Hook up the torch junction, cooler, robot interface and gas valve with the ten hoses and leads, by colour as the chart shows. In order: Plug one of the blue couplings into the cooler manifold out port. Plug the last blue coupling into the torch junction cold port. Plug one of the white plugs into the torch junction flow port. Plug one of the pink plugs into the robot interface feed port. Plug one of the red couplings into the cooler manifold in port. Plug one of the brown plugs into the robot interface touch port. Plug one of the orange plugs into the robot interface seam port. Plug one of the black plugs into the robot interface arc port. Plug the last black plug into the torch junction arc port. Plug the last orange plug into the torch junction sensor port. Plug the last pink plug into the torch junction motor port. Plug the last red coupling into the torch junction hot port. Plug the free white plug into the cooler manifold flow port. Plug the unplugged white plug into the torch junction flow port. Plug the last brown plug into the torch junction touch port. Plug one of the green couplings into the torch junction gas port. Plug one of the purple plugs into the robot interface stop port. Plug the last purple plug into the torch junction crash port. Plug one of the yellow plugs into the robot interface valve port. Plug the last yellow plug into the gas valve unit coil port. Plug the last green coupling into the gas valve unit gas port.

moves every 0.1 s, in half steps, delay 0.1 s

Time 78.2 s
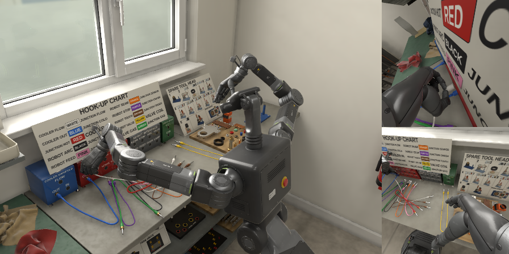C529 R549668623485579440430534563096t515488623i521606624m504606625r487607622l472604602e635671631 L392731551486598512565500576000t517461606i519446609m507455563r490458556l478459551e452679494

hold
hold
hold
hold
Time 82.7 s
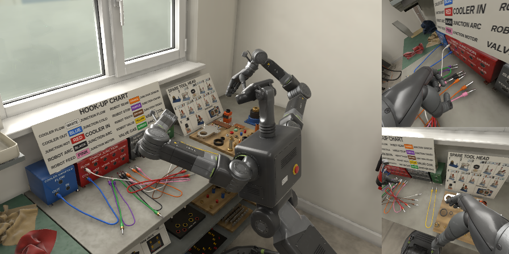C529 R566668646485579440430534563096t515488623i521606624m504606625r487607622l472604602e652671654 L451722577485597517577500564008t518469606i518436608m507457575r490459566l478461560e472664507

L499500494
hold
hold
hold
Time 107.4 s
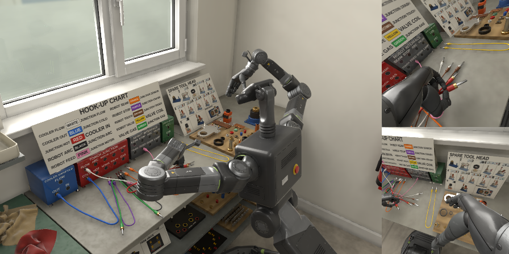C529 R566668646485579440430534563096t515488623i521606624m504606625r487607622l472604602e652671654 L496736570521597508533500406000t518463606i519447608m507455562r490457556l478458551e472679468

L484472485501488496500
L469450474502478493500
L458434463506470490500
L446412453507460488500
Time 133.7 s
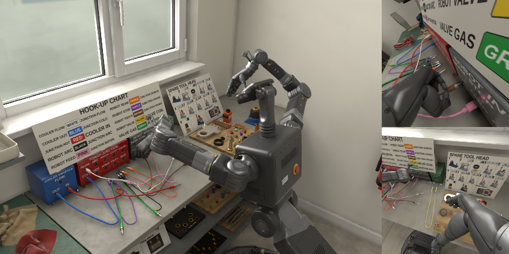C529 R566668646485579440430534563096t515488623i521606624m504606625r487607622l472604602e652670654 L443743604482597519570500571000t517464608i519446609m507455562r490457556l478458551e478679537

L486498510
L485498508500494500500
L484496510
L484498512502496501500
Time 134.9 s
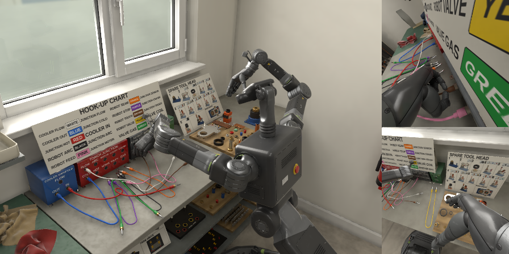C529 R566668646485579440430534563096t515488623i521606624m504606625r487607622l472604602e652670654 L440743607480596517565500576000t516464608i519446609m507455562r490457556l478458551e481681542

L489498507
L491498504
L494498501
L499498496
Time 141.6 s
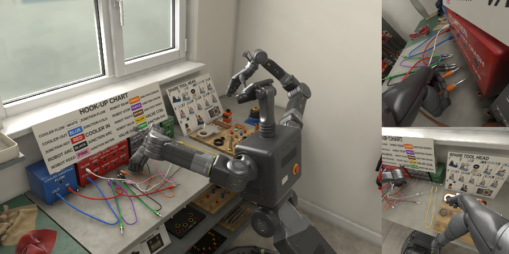C529 R566668646485579440430534563096t515488623i521606624m504606625r487607622l472604602e652670654 L437749584481597511549500587000t518462605i519447607m507456571r490460563l479461557e473679527

L519434485m500500497r500500497l500500498
L517448486t504475482i506524479m500500497l500500498
L510470489
Li506525479m500500497r500499498l500499498
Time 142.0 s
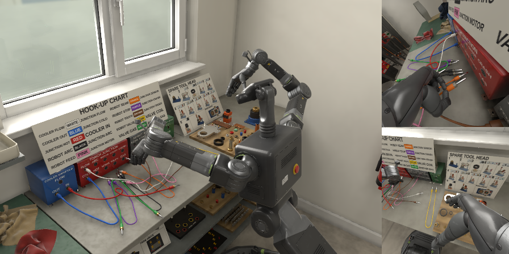C529 R566668646485579440430534563096t515488623i521606624m504606625r487607622l472604602e652670654 L440737582480597512549500587000t518462606i519447608m507456567r490460560l479461554e473673523

hold
Lm500500497r500499498
hold
Lt504474481i506525478m500499498r499499499l500499499
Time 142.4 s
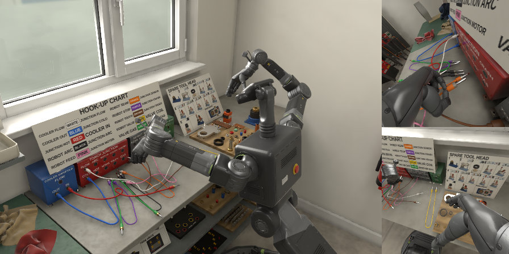C529 R566668646485579440430534563096t515488623i521606624m504606625r487607622l472604602e652670654 L441736581481597511549500587000t518462606i519447609m507456564r490459558l479460552e473672522

hold
hold
Lr500499499l500499499
hold
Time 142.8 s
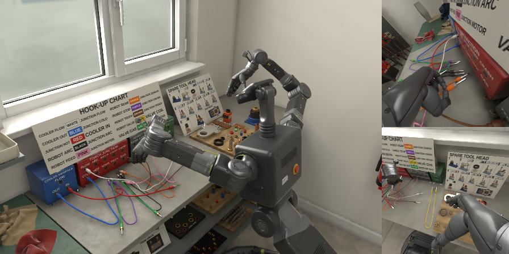C529 R566668646485579440430534563096t515488623i521606624m504606625r487607622l472604602e652670654 L441736581481597511549500587000t518462606i519447609m507455562r490458557l478459551e473672522

hold
hold
hold
L507488504500504500500
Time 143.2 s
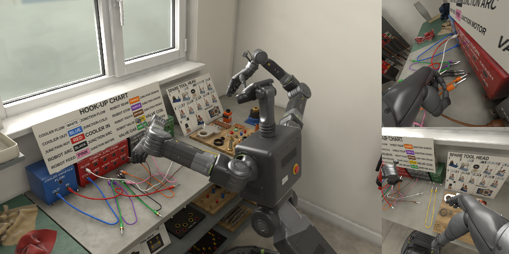C529 R566668646485579440430534563096t515488623i521606624m504606625r487607622l472604602e652670654 L441736581481597511549500587000t518462606i519447609m507455562r490458556l478458551e473672522

L515478513498510499500
L528464524497516497500
L537458534497522497500
L538464546497524497500
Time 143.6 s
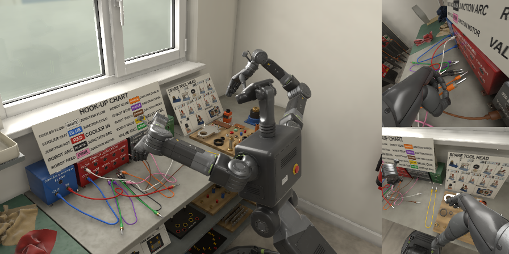C529 R566668646485579440430534563096t515488623i521606624m504606625r487607622l472604602e652670654 L443733584482598511554500584000t518462606i519447609m507455562r490458556l478458551e474670524

L531476552497522497500
L518498551499516496500
L509512545499512496500
L502516533
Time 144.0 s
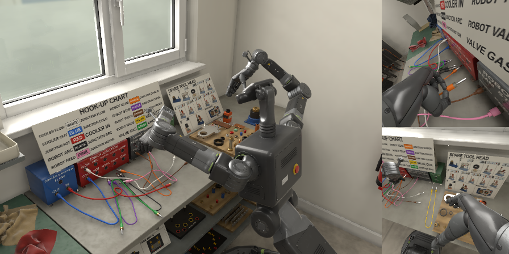C529 R566668646485579440430534563096t515488623i521606624m504606625r487607622l472604602e652670654 L450728594486598512566500575000t518462606i519447609m507455562r490458556l478458551e477668530

L498510519500504500500
L498506507
L500502502
L500500500
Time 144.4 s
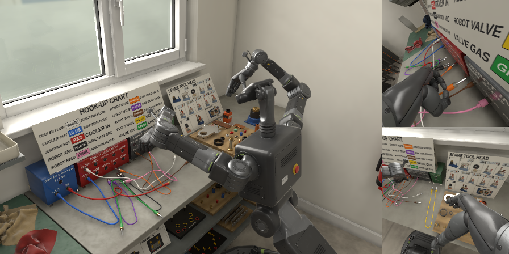C529 R566668646485579440430534563096t515488623i521606624m504606625r487607622l472604602e652670654 L450731599487599511568500573000t518462606i519447609m507455562r490458556l478458551e479670534

hold
hold
hold
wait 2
L496496501
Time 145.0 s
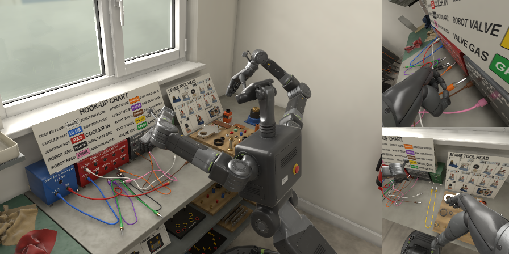C529 R566668646485579440430534563096t515488623i521606624m504606625r487607622l472604602e652670654 L450731599487598512568500573000t518462606i519447609m507455562r490458556l478458551e479671535

L491496504500498500500
L488498509
L486498510
L486498512
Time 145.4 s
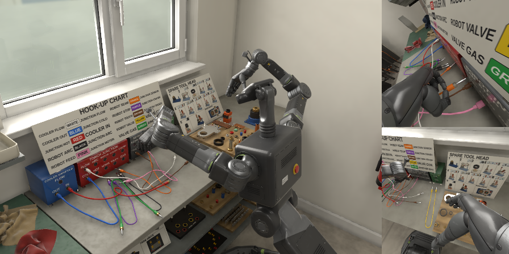C529 R566668646485579440430534563096t515488623i521606624m504606625r487607622l472604602e652670654 L448731601487599511568500574000t518462606i519447609m507455562r490458556l478458551e480671536

L486496510
L487498507
L489498507
L491498506
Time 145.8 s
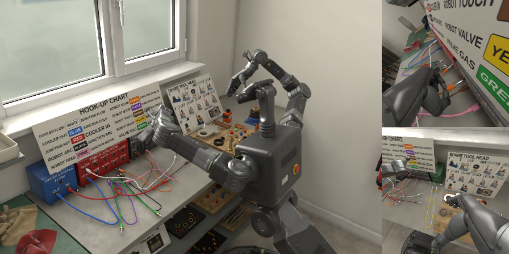C529 R566668646485579440430534563096t515488623i521606624m504606625r487607622l472604602e652670654 L445731603487599511568500574000t518462606i519447609m507455562r490458556l478458551e481672539

L493496504
hold
hold
hold
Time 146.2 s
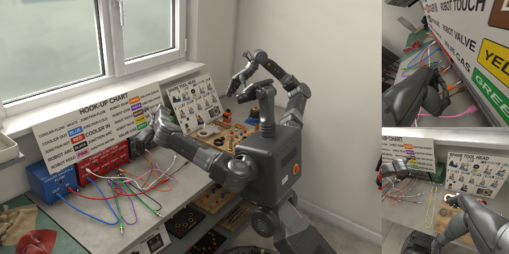C529 R566668646485579440430534563096t515488623i521606624m504606625r487607622l472604602e652670654 L444731604487599511568500574000t518462606i519447609m507455562r490458556l478458551e481673540

hold
L496498501502498501500
L493498504502496501500
L491496506502494501500
L488496509
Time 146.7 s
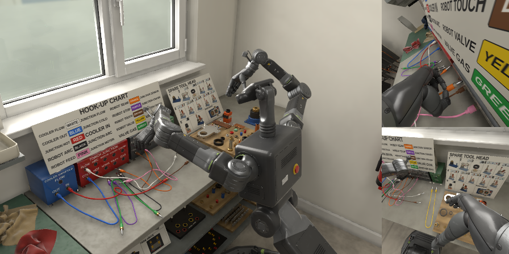C529 R566668646485579440430534563096t515488623i521606624m504606625r487607622l472604602e652670654 L444731604487598512567500574000t517462606i519447609m507455562r490458556l478458551e482673541

L488498509
L486496510500498500500
L486496510
L484496510
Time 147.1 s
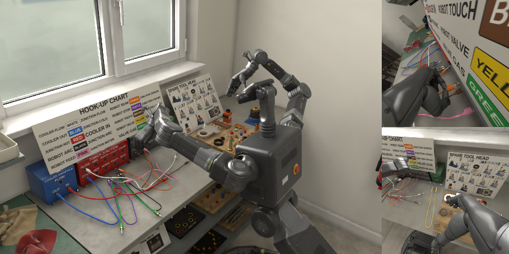C529 R566668646485579440430534563096t515488623i521606624m504606625r487607622l472604602e652670654 L442731606487598512565500576000t517462606i519447609m507455562r490458556l478458551e483674543

hold
hold
hold
hold
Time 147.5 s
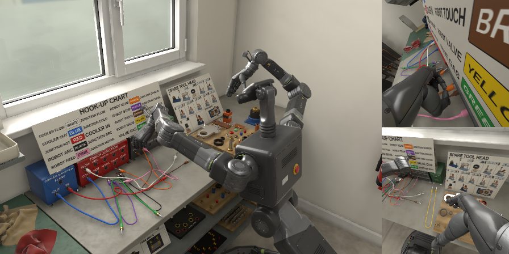C529 R566668646485579440430534563096t515488623i521606624m504606625r487607622l472604602e652670654 L441731607487598511565500576000t517462606i519447609m507455562r490458556l478458551e484675545

hold
L493496504
L487498507
L488498509
